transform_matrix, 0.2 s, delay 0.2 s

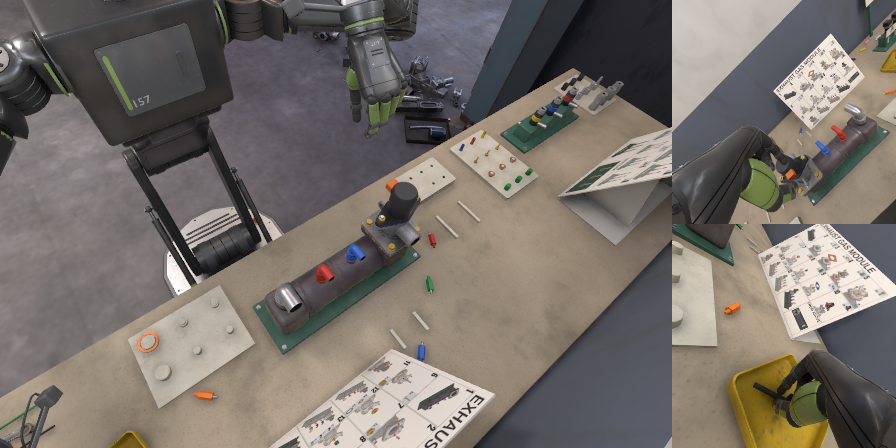R 623 -391 24, 14 -3 -99, 68 73 7, 0, tips 14 35 125, 16 56 126, 7 44 68, -10 41 59, -22 40 54. L 430 236 385, 0 0 -100, -99 16 0, 15, tips 15 -26 124, 15 -67 125, 7 -44 74, -10 -40 66, -21 -39 60. Base. Camera 772 -100 821, -40 35 -85, 58 81 6
right matrix: -0.716 0.684 0.138 0.623 0.688 0.725 -0.029 -0.391 -0.120 0.074 -0.990 0.024; gripper: 0.000; thumb: 0.014 0.035 0.125; index: 0.016 0.056 0.126; middle: 0.007 0.044 0.068; ring: -0.010 0.041 0.059; little: -0.022 0.040 0.054
left matrix: -0.165 -0.986 -0.002 0.430 -0.986 0.165 0.001 0.236 -0.001 0.002 -1.000 0.385; gripper: 0.015; thumb: 0.015 -0.026 0.124; index: 0.015 -0.067 0.125; middle: 0.007 -0.044 0.074; ring: -0.010 -0.040 0.066; little: -0.021 -0.039 0.060
base: 0.000 0.000 0.000

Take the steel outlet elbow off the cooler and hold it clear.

right matrix: -0.716 0.684 0.137 0.623 0.688 0.725 -0.029 -0.391 -0.119 0.074 -0.990 0.024; gripper: 0.013; thumb: 0.015 0.028 0.125; index: 0.015 0.066 0.125; middle: 0.006 0.044 0.073; ring: -0.010 0.040 0.064; little: -0.022 0.040 0.057
left matrix: -0.165 -0.986 -0.002 0.430 -0.986 0.165 0.000 0.236 0.001 0.002 -1.000 0.385; gripper: 0.014; ring: -0.010 -0.040 0.065; little: -0.022 -0.039 0.059
